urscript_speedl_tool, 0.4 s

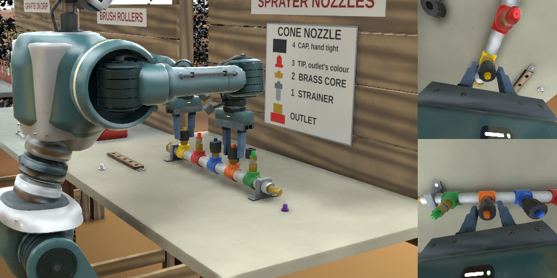R 72 404 1688, 0 100 1, -69 -1 72, 43. L -78 403 1929, 0 100 0, -78 0 -63, 43. Base. Camera 499, 0 21 98, 100 0 0

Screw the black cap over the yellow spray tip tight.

speedl(in_tool([0.000, 0.001, 0.000, 0.00, 0.00, -1.97]), a=5) # right
rq_move(155) # right
speedl(in_tool([0.000, 0.000, -0.001, -0.01, 0.01, -1.96]), a=5) # left
rq_move(155) # left
set_base([0.000, 0.000, 0.000])
